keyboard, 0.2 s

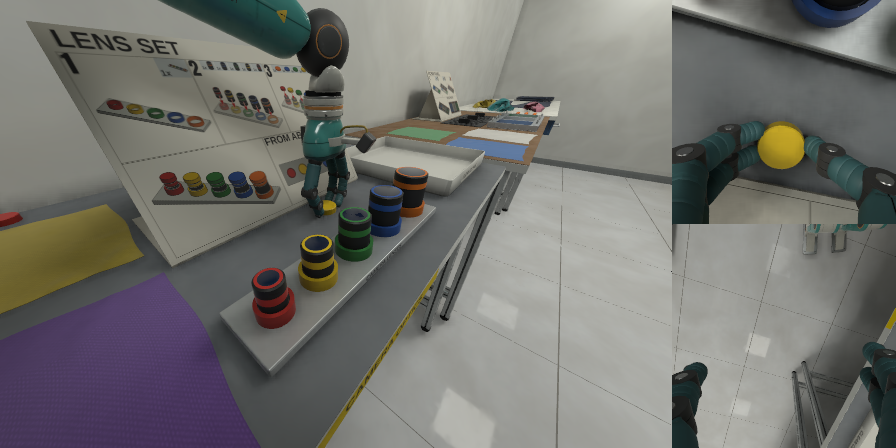R 382 -45 98, 0 100 1, -94 0 34, 126, tips 0 -75 146, 12 74 147, -12 74 147. L -18 193 383, 0 100 0, -48 0 -88, 33, tips 0 25 146, 12 -24 147, -12 -27 147. Base. Head 20 32. Camera 210, 0 53 85, 100 0 0

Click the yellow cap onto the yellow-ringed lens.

L> r10 s1 x15 index 0 1 -1
